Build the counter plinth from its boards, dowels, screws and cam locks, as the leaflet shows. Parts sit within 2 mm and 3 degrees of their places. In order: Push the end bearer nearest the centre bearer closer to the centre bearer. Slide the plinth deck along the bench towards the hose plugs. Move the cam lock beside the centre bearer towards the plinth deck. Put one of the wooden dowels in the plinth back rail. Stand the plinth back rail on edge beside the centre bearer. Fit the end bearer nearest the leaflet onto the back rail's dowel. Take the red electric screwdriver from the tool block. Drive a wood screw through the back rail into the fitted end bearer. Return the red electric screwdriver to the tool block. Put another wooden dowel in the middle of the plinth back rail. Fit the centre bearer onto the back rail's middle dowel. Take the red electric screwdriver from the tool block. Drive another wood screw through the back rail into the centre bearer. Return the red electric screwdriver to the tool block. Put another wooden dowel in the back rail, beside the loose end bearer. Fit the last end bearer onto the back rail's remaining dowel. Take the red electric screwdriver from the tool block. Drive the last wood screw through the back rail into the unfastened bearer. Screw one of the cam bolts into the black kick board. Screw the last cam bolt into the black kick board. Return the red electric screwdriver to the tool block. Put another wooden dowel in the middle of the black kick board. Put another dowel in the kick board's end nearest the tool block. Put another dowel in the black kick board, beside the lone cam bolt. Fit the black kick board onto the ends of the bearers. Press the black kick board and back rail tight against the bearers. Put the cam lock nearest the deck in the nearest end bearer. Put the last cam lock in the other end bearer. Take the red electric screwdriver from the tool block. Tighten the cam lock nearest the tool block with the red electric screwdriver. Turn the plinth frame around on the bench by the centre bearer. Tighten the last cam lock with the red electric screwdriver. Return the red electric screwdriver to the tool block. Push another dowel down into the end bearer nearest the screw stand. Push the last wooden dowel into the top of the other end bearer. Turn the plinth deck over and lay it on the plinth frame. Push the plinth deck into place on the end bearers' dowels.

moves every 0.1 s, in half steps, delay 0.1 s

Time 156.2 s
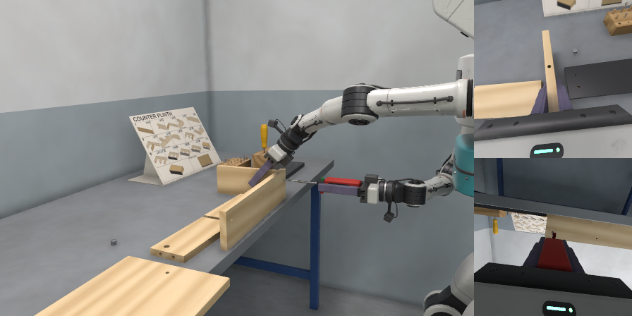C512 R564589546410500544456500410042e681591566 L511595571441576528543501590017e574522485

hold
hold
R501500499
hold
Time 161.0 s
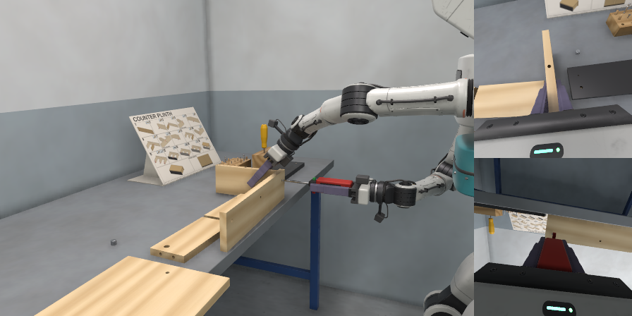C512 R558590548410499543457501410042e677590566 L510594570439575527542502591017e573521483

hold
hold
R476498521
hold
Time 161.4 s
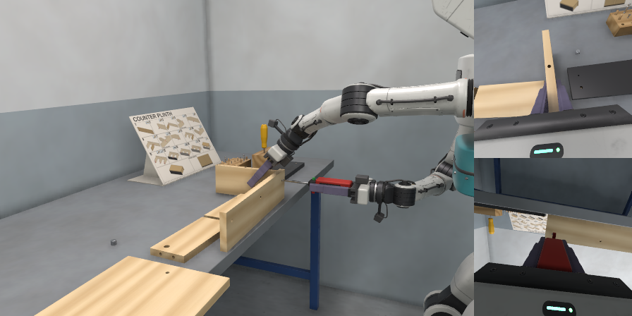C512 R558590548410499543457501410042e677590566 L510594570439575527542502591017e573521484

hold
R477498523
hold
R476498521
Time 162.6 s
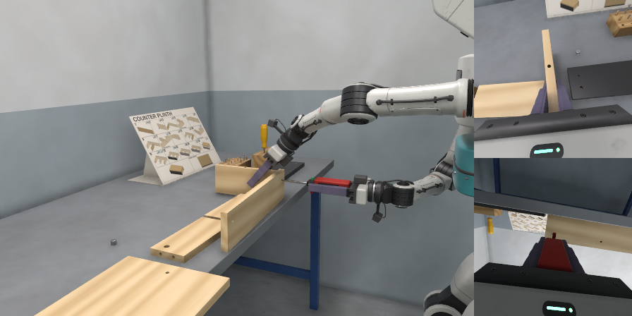C512 R556590548410498543457501410042e676590566 L510594570440575527542501591018e573521483

R477498523
hold
R477498523
R477498523
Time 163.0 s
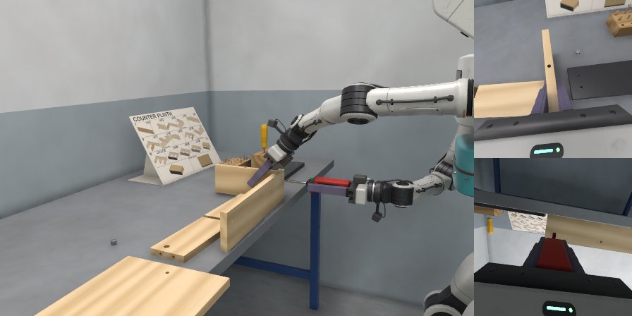C512 R556590548410499543457502410042e676590566 L510594570440575527542501591018e573521483

R477498523
R477500523
R477500523
hold
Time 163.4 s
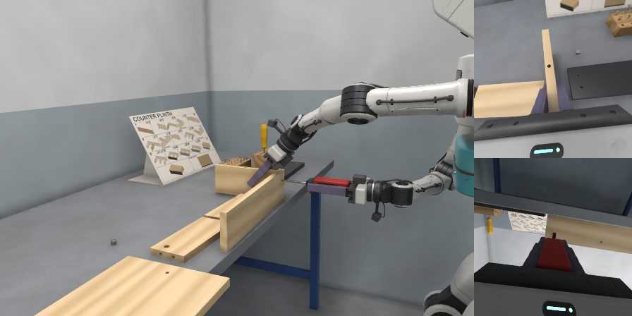C512 R556590549410498543457502410042e676590566 L510594570440575527542501591017e573521483

R474498523
hold
R477498523
hold
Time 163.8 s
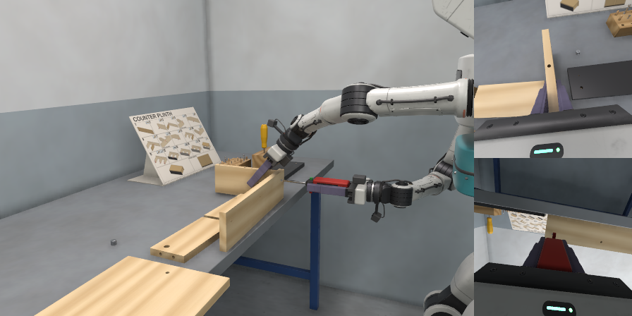C512 R556590548410498543457502410042e676590566 L510594570440575527542501591018e573521483

hold
R476500524
hold
hold
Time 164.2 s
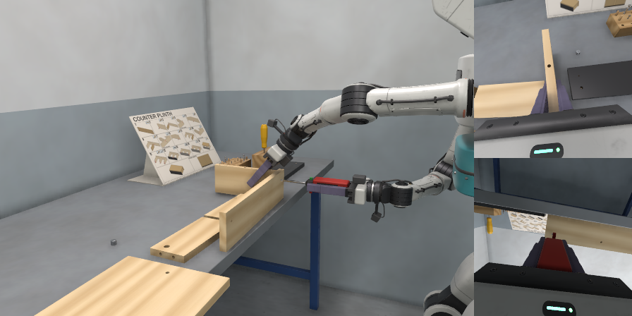C512 R556590549410498543457502410042e676590566 L510594570440575527542501591017e573521483

R477498523
hold
hold
R483498520 L528504503
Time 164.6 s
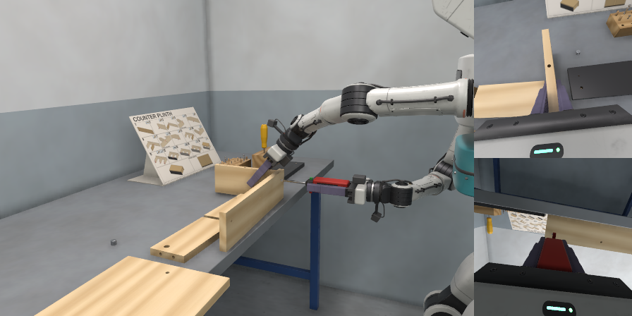C512 R556590549410498543457502410042e676590566 L510594570440575527542501591017e573521483

R489498517 L523504503
R494500514 L518504501
R500500511 L513504501
R508500506 L507504501
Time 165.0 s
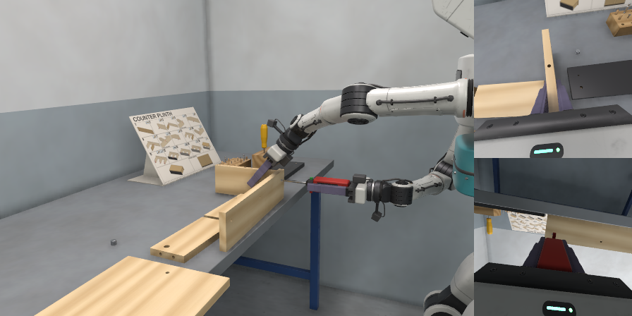C512 R556590549409499542458501409042e677590567 L510594570441576527543501590017e573521483

R518500499 L500502500
R531500492 L496502499
R535500485 L493504499
R523500489 L493504499
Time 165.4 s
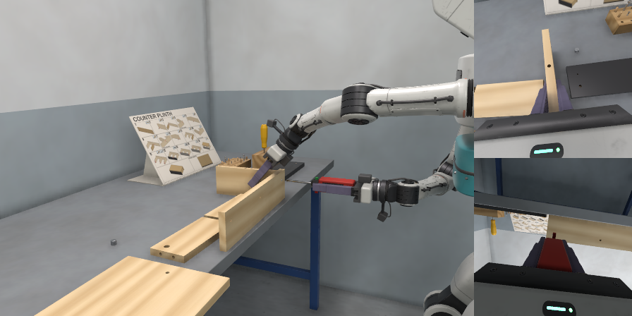C512 R562590547410500544456500410042e680591566 L511595570442577527543501590017e573522484

L493504499
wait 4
R499498499
hold
hold
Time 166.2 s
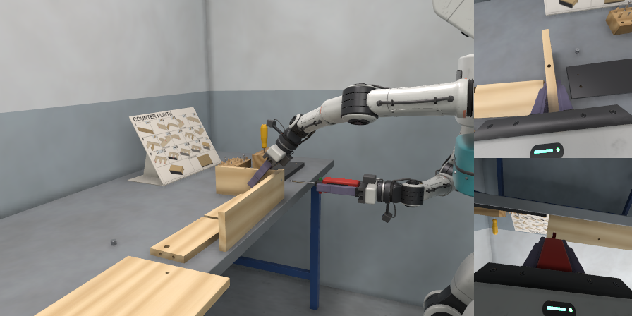C512 R563590546410500544456500410042e681591565 L510595570442577527543501590017e573522484

hold
L500500500500500500500
hold
R500500500
hold
R497494500504496501500 L500500500500500500526
R493480499516488501500
R490470499524480502500 L500488500501500501500
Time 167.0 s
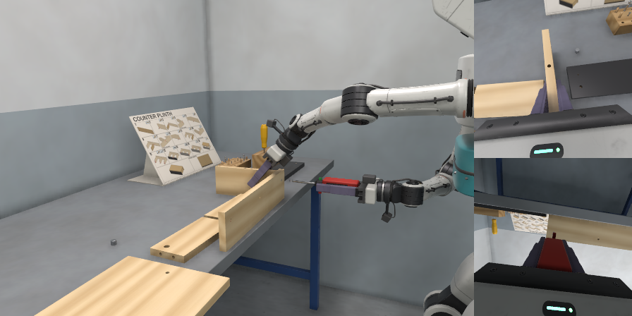C512 R562589546409498542458502409042e681591568 L510595570442577527543501590017e573522484

R487466499524476502500 L497458500501502501500
R487466499525476503500 L496430499
R489464497525476503500 L499418499
R492468497525476503500 L500414500
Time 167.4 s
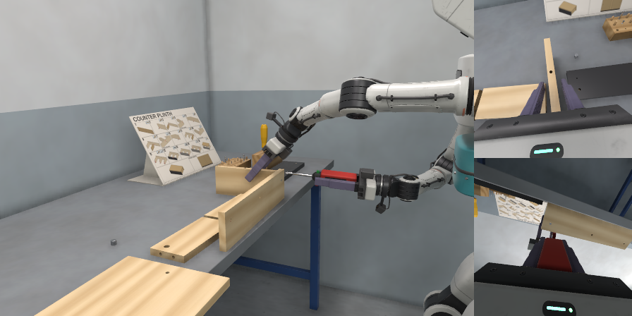C512 R560582546404491526472518405042e681587578 L510586570441576528543501590043e572517482

R493470499527478502500 L500408500
R494472500530476502500 L500416500
R494468500537472500500 L499446499
R496466504542470500500 L500476500
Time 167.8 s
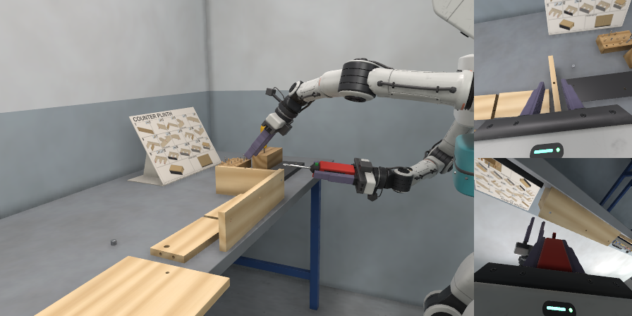C512 R558575545401486502492541409042e682578595 L510566570442576528544501590043e571506480

R497466506548468500500 L497492500
R500472508550466499500 L500498500
R503478514551468497500
R507482521551470497500 L500500500
